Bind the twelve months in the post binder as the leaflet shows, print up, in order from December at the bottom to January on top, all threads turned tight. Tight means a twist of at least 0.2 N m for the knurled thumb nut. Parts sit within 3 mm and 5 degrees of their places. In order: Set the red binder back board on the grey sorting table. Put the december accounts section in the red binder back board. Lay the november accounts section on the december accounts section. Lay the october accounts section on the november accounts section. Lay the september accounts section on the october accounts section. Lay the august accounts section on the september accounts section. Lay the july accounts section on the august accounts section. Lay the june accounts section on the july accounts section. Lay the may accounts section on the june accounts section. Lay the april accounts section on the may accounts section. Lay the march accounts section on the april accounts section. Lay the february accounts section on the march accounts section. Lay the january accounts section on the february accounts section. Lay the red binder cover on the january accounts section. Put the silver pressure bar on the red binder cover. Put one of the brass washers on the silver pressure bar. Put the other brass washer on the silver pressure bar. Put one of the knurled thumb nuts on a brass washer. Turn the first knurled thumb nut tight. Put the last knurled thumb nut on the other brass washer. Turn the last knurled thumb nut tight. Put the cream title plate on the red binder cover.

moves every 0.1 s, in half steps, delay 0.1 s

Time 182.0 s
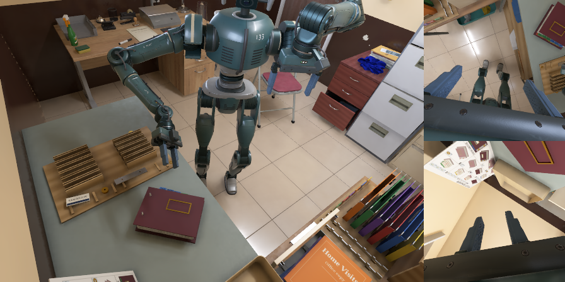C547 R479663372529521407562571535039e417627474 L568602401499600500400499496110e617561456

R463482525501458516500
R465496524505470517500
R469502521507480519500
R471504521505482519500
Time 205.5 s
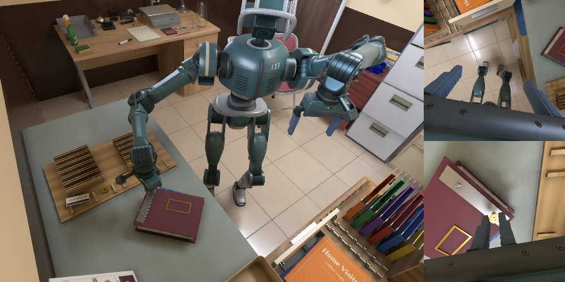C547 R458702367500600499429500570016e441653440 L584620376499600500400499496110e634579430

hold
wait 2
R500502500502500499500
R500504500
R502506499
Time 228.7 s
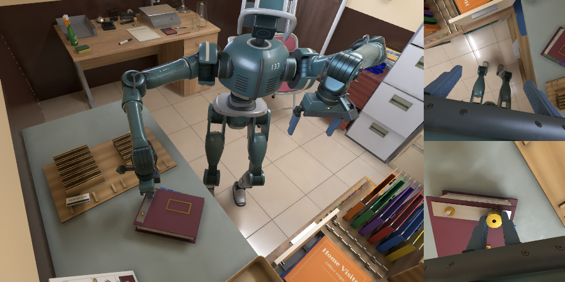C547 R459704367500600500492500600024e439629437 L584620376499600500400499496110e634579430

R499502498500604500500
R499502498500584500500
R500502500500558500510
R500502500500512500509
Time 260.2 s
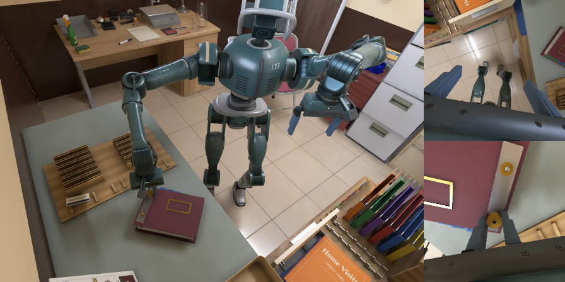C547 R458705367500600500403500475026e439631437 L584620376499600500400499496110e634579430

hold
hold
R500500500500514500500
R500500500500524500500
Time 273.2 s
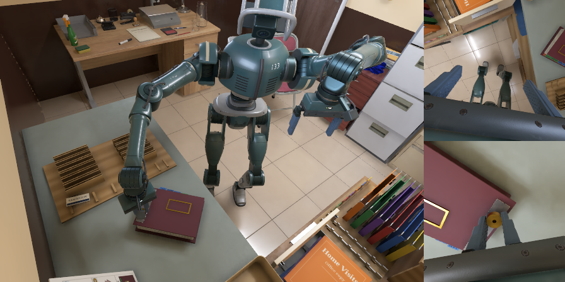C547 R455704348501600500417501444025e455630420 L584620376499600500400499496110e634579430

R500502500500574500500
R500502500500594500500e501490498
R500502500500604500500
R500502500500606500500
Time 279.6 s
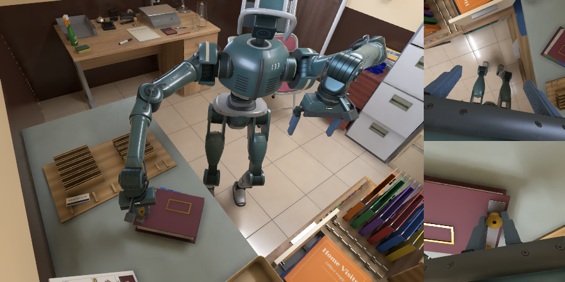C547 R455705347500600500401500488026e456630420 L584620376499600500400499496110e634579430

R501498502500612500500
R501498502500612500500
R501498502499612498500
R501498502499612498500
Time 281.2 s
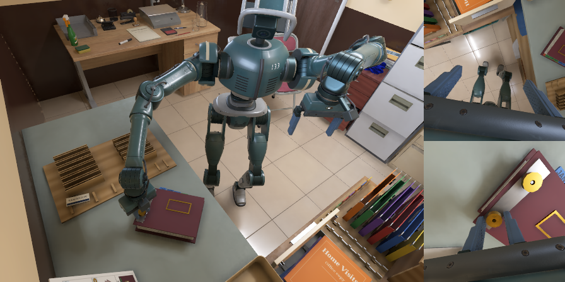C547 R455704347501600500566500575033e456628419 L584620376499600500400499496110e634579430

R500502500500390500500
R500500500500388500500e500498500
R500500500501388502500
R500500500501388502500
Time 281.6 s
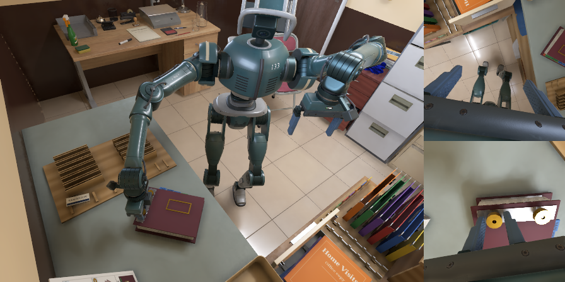C547 R455705348501600500493500600033e456629420 L584620376499600500400499496110e634579430

R501502502500388500500
R500500500500390500500
R500498500500388500500
R500500500500390500500
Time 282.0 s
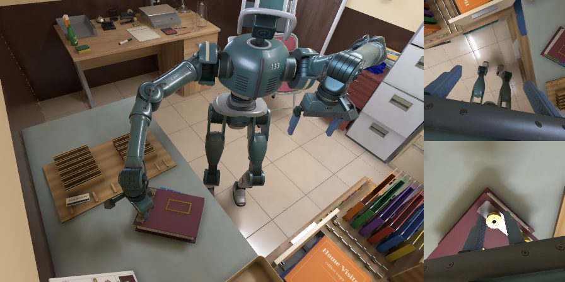C547 R455705348500600500422500563033e456630420 L584620376499600500400499496110e634579430

R498500501500388500500
R498502501500388500500
R500500500500390500500
R500500500500390500500
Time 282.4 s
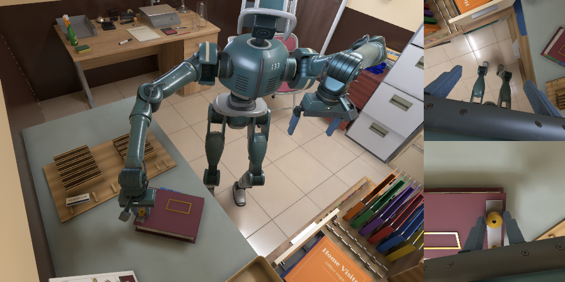C547 R455705348501600501401501486033e455631420 L584620376499600500400499496110e634579430

R500500500500388500500
R500500500500388500500
R500500500500388500500
R500500500500388500500e500498500
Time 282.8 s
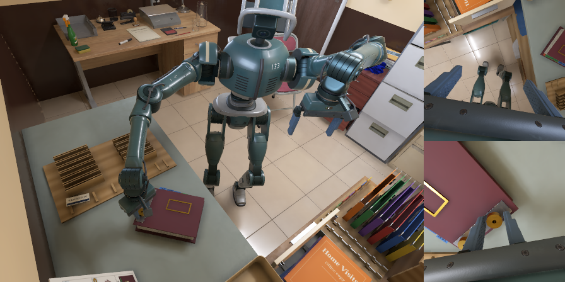C547 R455704347500600500443501418033e455632420 L584620376499600500400499496110e634579430

R500500500500390500500
R500500500500388500500
R500500500500390500500
R500500500500390500500
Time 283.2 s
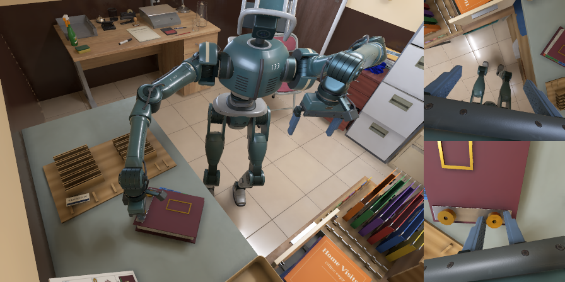C547 R455705348500600500521500402033e455632420 L584620376499600500400499496110e634579430

R500500500500388500500
R500502500501392502500
R500500500500412500500
R502500499500436500500
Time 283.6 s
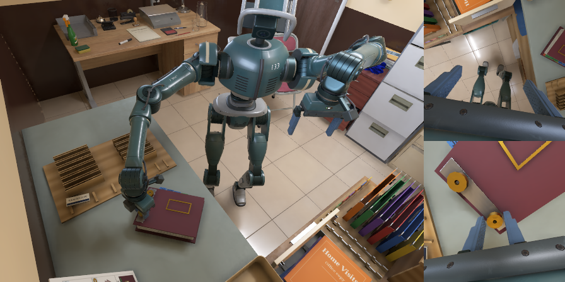C547 R455705348500600500584500446033e455633421 L584620376499600500400499496110e634579430

R500500500500464500500
R500500500
hold
hold
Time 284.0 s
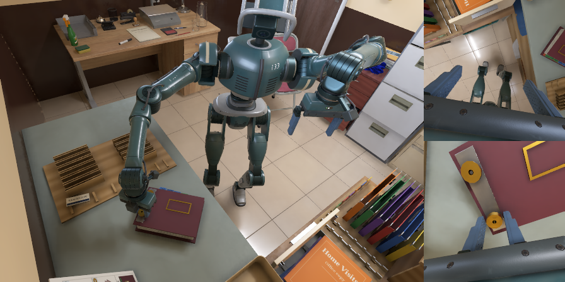C547 R455704347500600500594500466033e455633421 L584620376499600500400499496110e634579430

R500500500500524500485
R500500500500550500500
R500500500500578500500e502490499
R500500500500598500500
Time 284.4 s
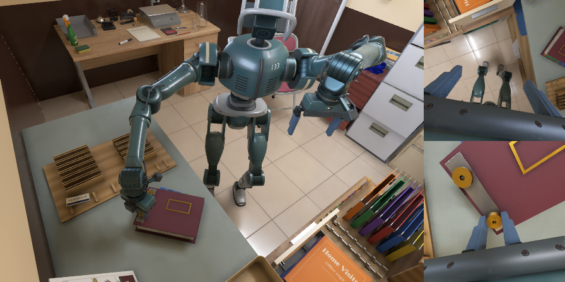C547 R455705348500600500583500444025e455633421 L584620376499600500400499496110e634579430

R500500500500610500500
R500500500500610500500
R500500500500612500500
R500500500500612500500
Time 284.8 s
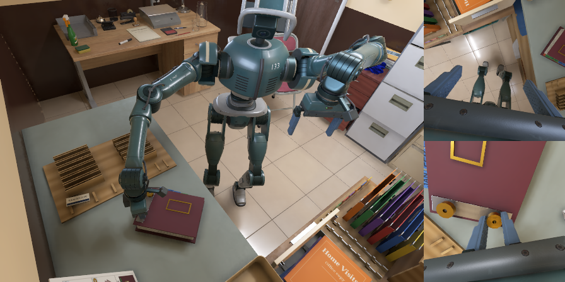C547 R455705348500600500518500402024e455632420 L584620376499600500400499496110e634579430

R500500500500610500500
R500500500500612500500
R500500500500612500500
R500500500500612500500
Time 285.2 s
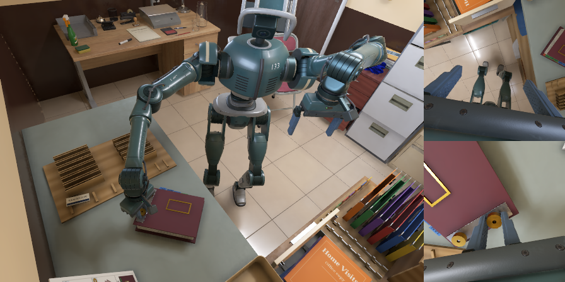C547 R455705347500600501440501420024e455632420 L584620376499600500400499496110e634579430

R500500500500610500500e502492499
R500500500500612500500
R500500500500612500500
R500500500500612500500
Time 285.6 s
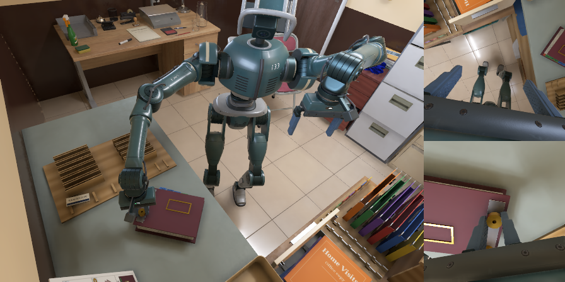C547 R455705348501600501401501489024e456631420 L584620376499600500400499496110e634579430

R500500500500610500500
R500500500500612500500
R500500500500612500500
R500500500498610501500e499488498
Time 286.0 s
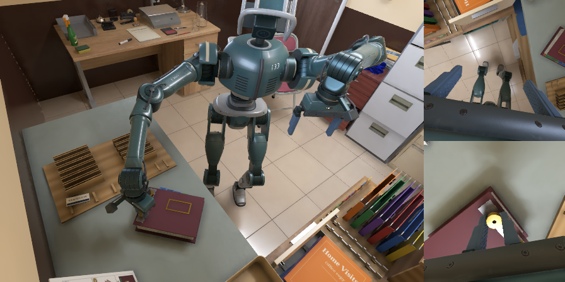C547 R455705348501600501424500565024e456631420 L584620376499600500400499496110e634579430

R500500500498612501500
R500500500500612500500
R500500500499610498500
R500500500499610498500
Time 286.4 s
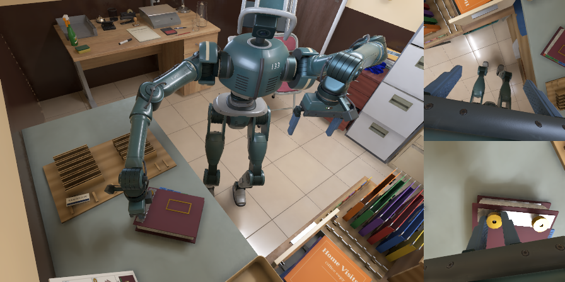C547 R455705348501600500495500600024e456629419 L584620376499600500400499496110e634579430

R500498500500612500500
R500498500500608500500
R500498500500588500500
R500498500500562500510
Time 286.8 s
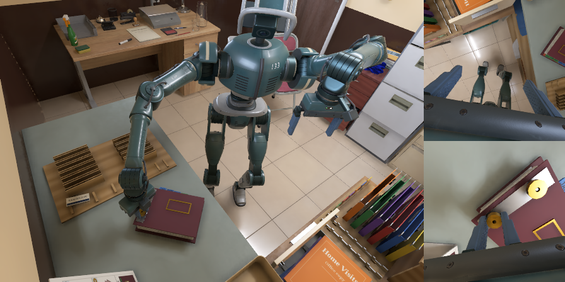C547 R455705348501600500567499574024e456628419 L584620376499600500400499496110e634579430

R500498500500512500509
R500500500500466500500
R500502500500426500500
R500502500500402500500
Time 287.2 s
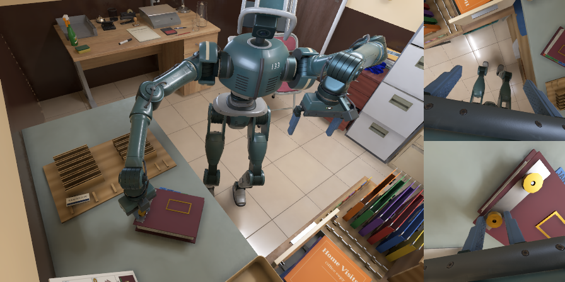C547 R455705348501600500566500575033e456628419 L584620376499600500400499496110e634579430

R500500500500390500500
R500500500500388500500
R500500500500390500500
R500500500501388502500e501496498
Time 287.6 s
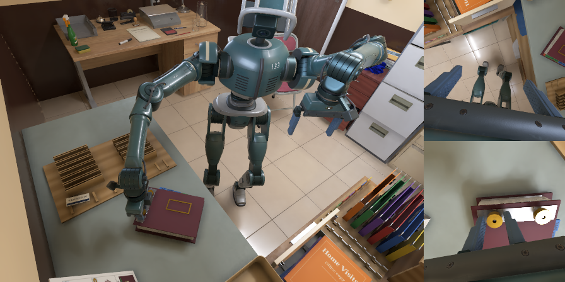C547 R455705347501600500493500600033e456630420 L584620376499600500400499496110e634579430

R500500500500388500500
R500500500500388500500
R498500501500390500500
R500500500500388500500
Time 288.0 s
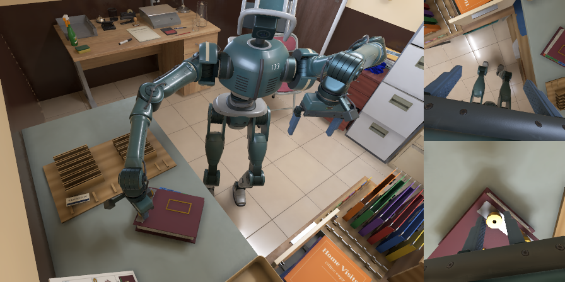C547 R455705348501600501422500563033e456630419 L584620376499600500400499496110e634579430

R500500500500388500500
R500500500500388500500
R500502500500388500500
R500502500500388500500
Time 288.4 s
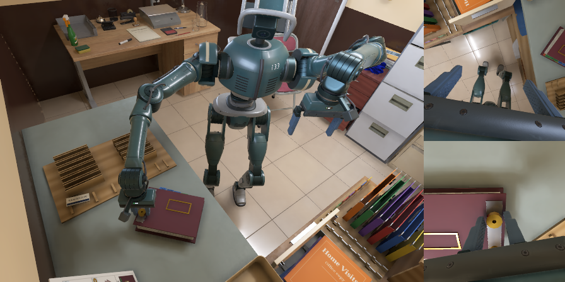C547 R455705347501600501401501486033e456631420 L584620376499600500400499496110e634579430

R500500500500388500500
R500498500500388500500
R501500502500388500500
R500500500500390500500
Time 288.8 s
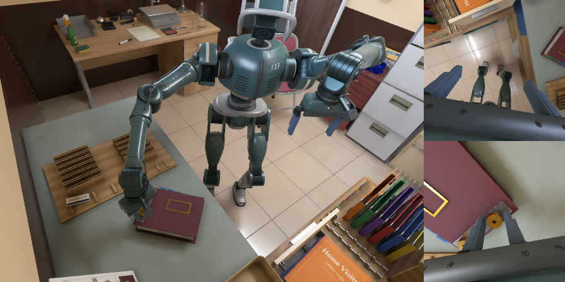C547 R455705347500600501443501418033e455632420 L584620376499600500400499496110e634579430

R498502501500388500500e500496500
R500500500500388500500
R500500500500390500500
R500500500500390500500
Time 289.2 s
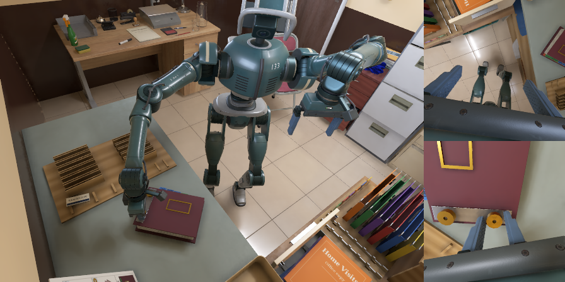C547 R455705348500600500520500402033e455632420 L584620376499600500400499496110e634579430

R500500500500388500500
R500500500500392500500
R500500500500412500500
R500500500500436500500
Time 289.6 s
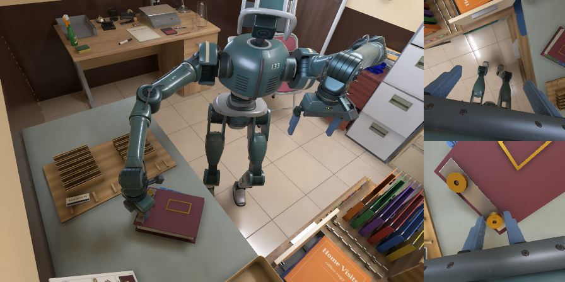C547 R455705348500600500584500446033e455633421 L584620376499600500400499496110e634579430

R500500500500466500500
hold
R500500500500498500500
hold
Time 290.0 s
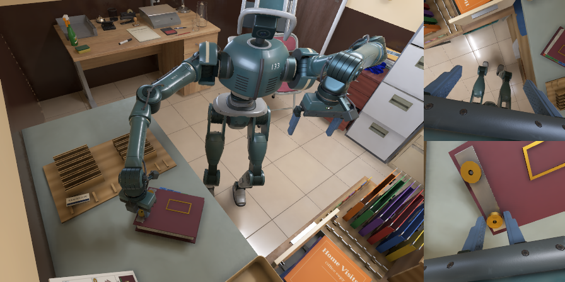C547 R455705348501600500594499466033e455633421 L584620376499600500400499496110e634579430

hold
R500500500500524500485
R500500500500550500500
R500500500500578500500
R500500500500598500500
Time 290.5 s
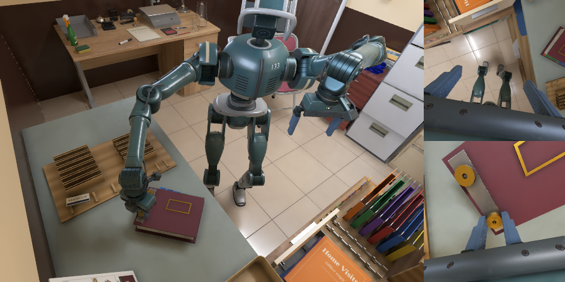C547 R455705348501600500587499450026e455633421 L584620376499600500400499496110e634579430

R500500500500610500500
R500500500500612500500e503494495
R500500500500612500500
R498500501500610500500
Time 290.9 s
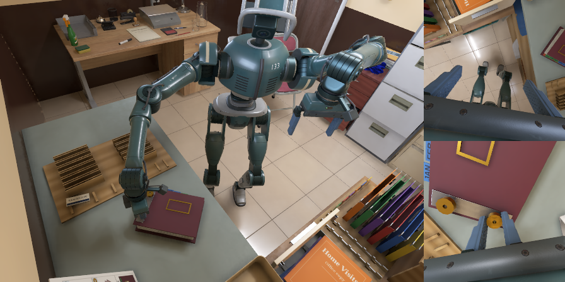C547 R455705348500600500528500404026e455632420 L584620376499600500400499496110e634579430

R498500501500610500500
R498500501500612500500
R500500500500612500500
R500500500500612500500
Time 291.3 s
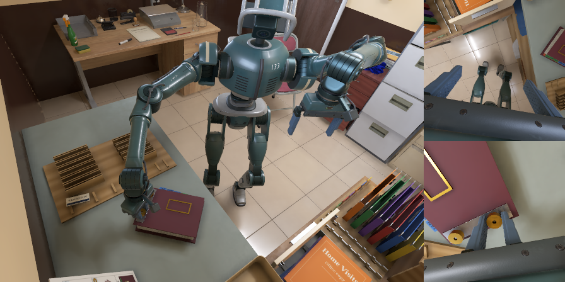C547 R455705347500600500450500414026e455632420 L584620376499600500400499496110e634579430

R500500500500614500500e503492497
R500500500500612500500
R500500500500610500500
R501500502500612500500
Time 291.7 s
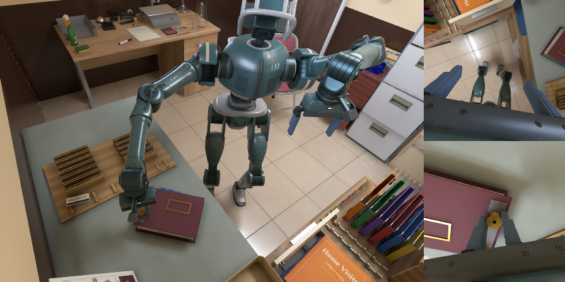C547 R455705347500600501402500478026e456631420 L584620376499600500400499496110e634579430

R501500502500612500500
R500500500499612498500
R500500500499612498500
R500500500500612500500
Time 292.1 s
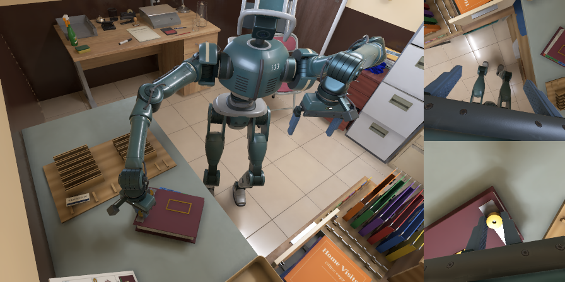C547 R455705347501600501417500556026e456631420 L584620376499600500400499496110e634579430

R500500500500612500500e502488499
R500500500498612501500
R500500500498610501500
R502500499500610500500
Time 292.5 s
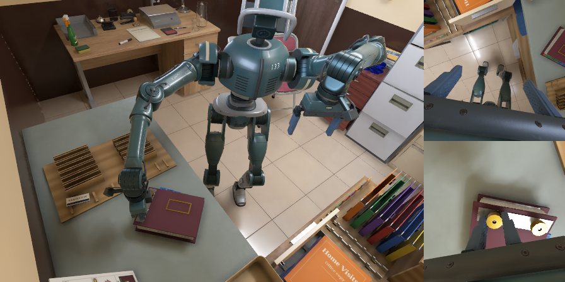C547 R455705348501600500485500599026e456629419 L584620376499600500400499496110e634579430

R502500499499610498500
R502500499499608498500
R500498500500590500500
R500498500500562500510
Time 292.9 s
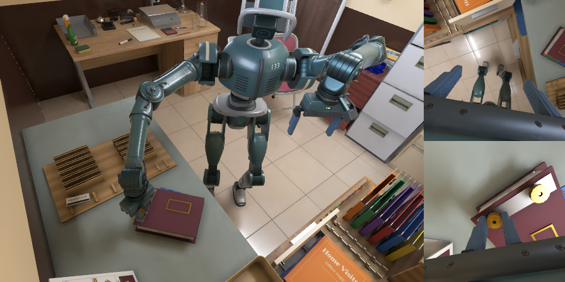C547 R455705348501600500561499579026e456628419 L584620376499600500400499496110e634579430

R501498498500512500507
R500500500500464500500
R500502500500424500500
R498502501500402500500
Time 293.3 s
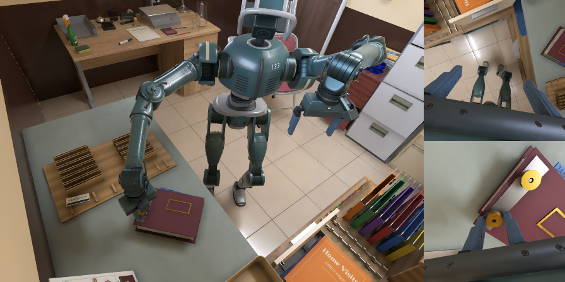C547 R455705347501600500571500570033e456628419 L584620376499600500400499496110e634579430

R500500500500392500500
R500500500500388500500
R498500501501390502500
R500500500501388502500
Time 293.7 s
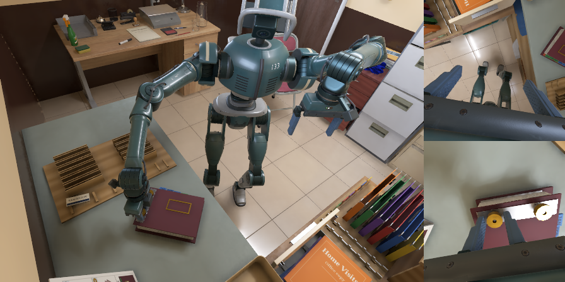C547 R455705347501600500503500600033e456630420 L584620376499600500400499496110e634579430

R501500502500388500500e498500501
R501500502500388500500
R500500500500390500500
R500500500500390500500
